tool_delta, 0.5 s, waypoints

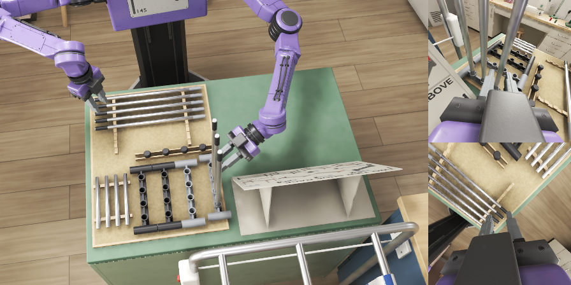R -343 1182 770, 17 98 -10, -50 0 -87, 30. L 22 1244 596, -76 38 -52, -56 0 83, 24. Base. Camera 1357, 1 88 47, 100 -1 0

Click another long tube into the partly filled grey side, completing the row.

R500500500500500500500 L486546473489457510500 B500500500
